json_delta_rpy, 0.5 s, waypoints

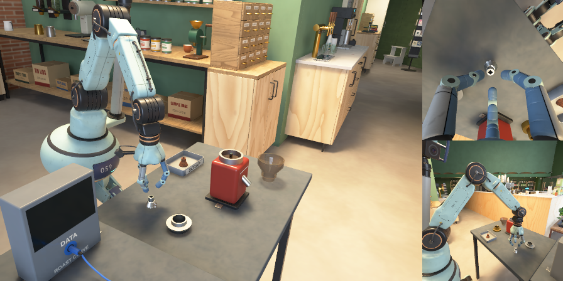R 422 -176 77, -1 0 -100, -20 98 0, 34, tips 0 -25 147, 22 13 147, -21 12 147. Base. Camera 1003 -848 626, -44 80 -40, 86 50 5

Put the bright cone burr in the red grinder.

{"arm": {"position": {"x": 5.2, "y": -2.9, "z": -43.7}, "rotation": {"roll": -0.1, "pitch": -0.4, "yaw": 0.0}, "thumb": {"thumb_x": 0.0, "thumb_y": -0.1, "thumb_z": 0.0}, "index": {"index_x": 0.2, "index_y": 0.0, "index_z": 0.0}, "middle": {"middle_x": 0.0, "middle_y": 0.1, "middle_z": 0.0}}, "base": {"forward": -0.2, "left": 0.2, "turn_left": 0.0}}
